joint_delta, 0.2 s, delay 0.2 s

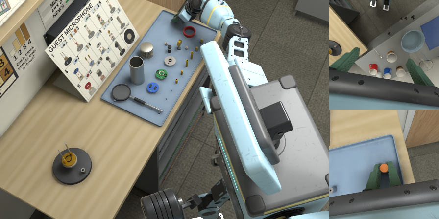R joints 138 128 -118 44 99 -49 131, 11 -907 30, 46 -40 -79, -66 -75 -1, 18. L joints 120 33 -68 107 -61 115 -96, 336 144 454, 0 0 -100, 0 100 0, 110. Torso joints 511. Base. Camera 388 359 1464, -12 -48 -87, -97 24 1

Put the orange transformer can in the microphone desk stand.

R370529572699478483625482 L500499500499499500499500 B500500500
